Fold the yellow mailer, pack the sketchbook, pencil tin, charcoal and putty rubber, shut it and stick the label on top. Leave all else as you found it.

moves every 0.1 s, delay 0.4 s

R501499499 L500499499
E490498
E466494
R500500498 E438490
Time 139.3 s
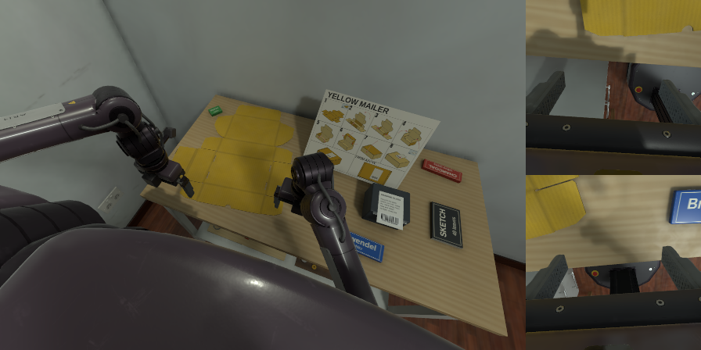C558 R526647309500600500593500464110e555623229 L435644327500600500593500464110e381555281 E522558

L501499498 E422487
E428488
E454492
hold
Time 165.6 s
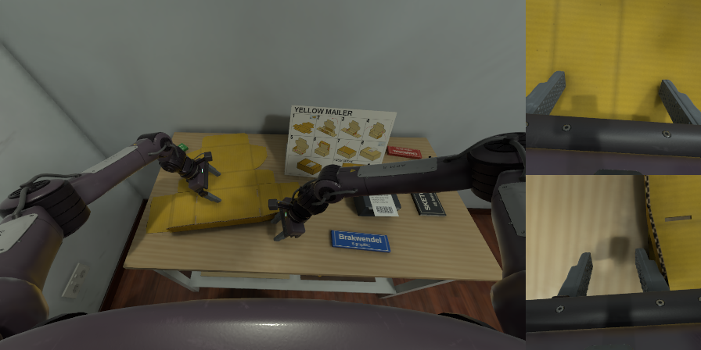C554 R512675319458591495487500599050e596565300 L459678361550586507514500401109e409585290 E500554

R476500509
R475500502
R476500494
R478500489500500500480e484502505
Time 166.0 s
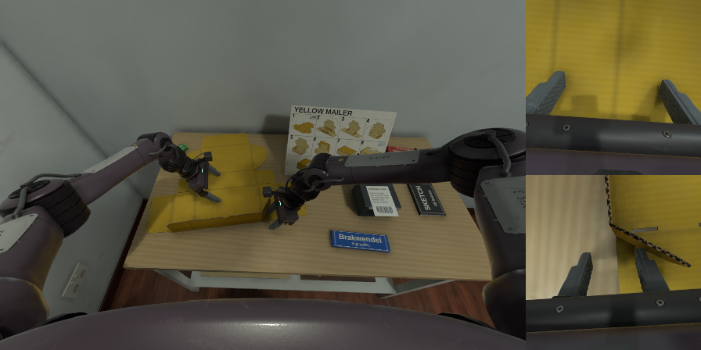C554 R508675327458591494487500599049e590566303 L458678361550586507514500401109e409585290 E500554

R482499491
R488499496500500500460
R493500499500500500460
R497501499500500500490
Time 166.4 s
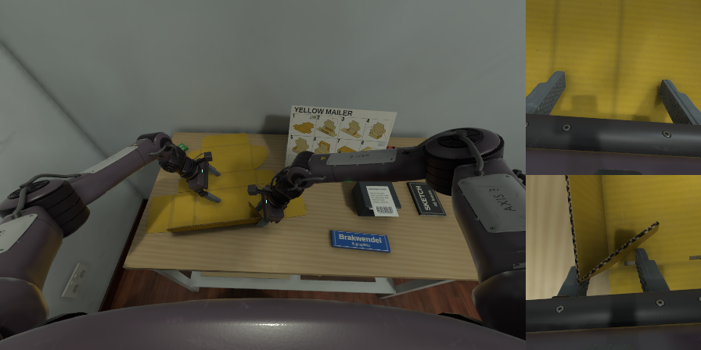C554 R496675328458591495488500599050e582568305 L458678360550586507514500401109e409585290 E500554

R500500499500500500490
R501500500500500500494
R501500500500499500493
R501500500500499500490
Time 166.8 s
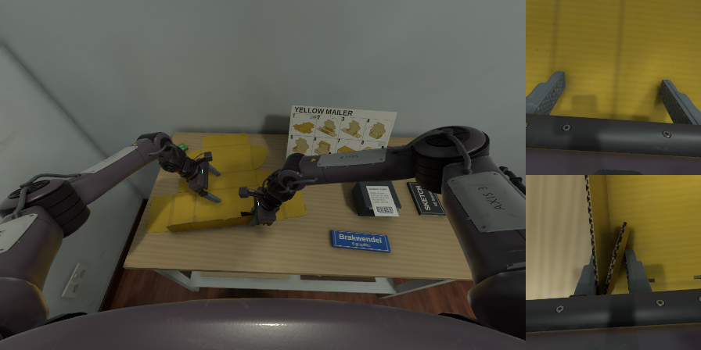C554 R491675326458591495488500599018e578569306 L459678361551586507514500401109e409585290 E500554

R501500499500500500490
R501500500500500500490
R501500500500500500490
R501500500500500500490
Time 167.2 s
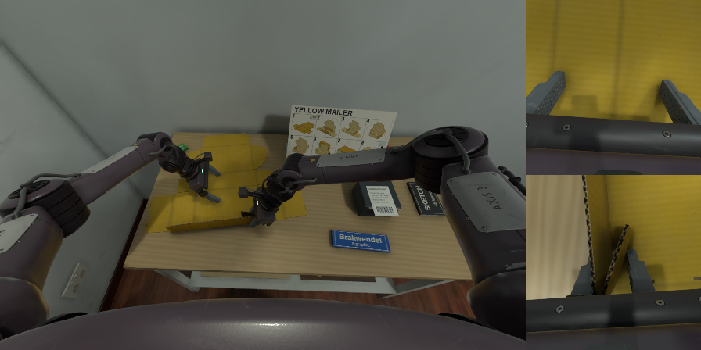C554 R491675326458591495487500599029e577569306 L459678361551586507514500401109e409585290 E500554

R501500499499500500490
hold
R500500500500500500494
R500500500500500500495
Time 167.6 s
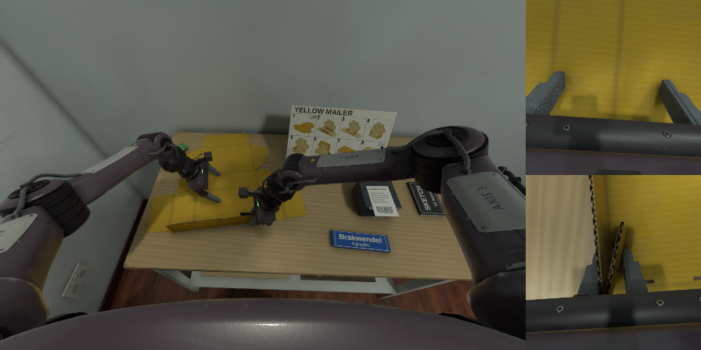C554 R491675326459591495487499599020e578569306 L459678361551586507514500401109e409585290 E500554

hold
hold
hold
hold
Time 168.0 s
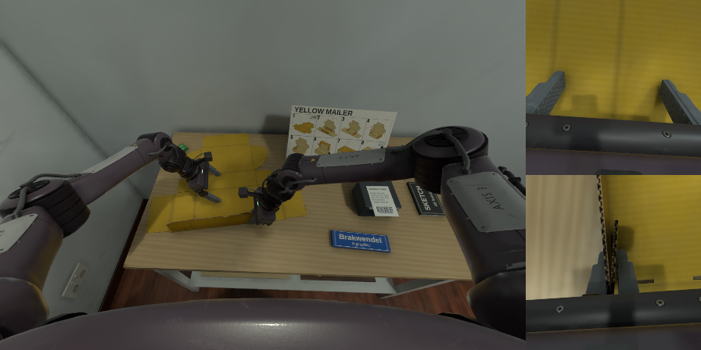C554 R491675326459591495488500599008e577569306 L459678361551586507514500401110e409585290 E500554

hold
hold
R500500499500499500517
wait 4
R500500500
R507491501500500500540
R520475503500500500540
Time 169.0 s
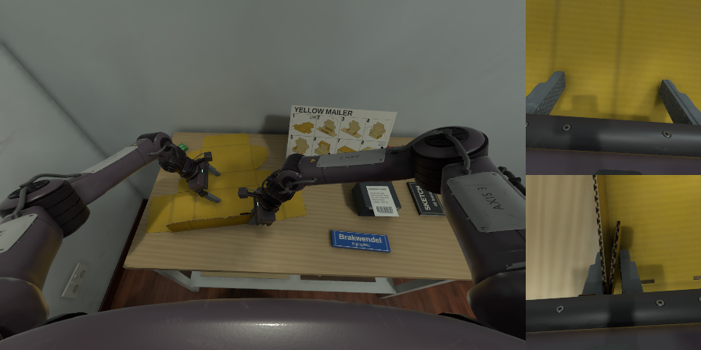C554 R491675326459591495488499599014e577569306 L459678361550586507514500401110e409585290 E500554

R528464506500500500540
R528461508499500501540
R523466510499502500532e522477493
R516475512499507500500e514483495
